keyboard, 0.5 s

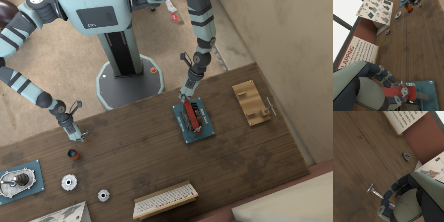R -431 1298 298, 0 100 1, 44 1 -90, 0, tips 15 32 90, 16 44 92, 5 36 54, -8 34 48. L 58 1154 449, 1 100 0, 50 -1 87, 25, tips 12 -20 104, 20 -59 105, 5 -58 105, -9 -34 55. Base. Camera 1335, -2 95 31, 100 2 0

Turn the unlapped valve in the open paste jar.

R> a1 r8 middle 0 1 -1 ring 0 2 -2 L> x1
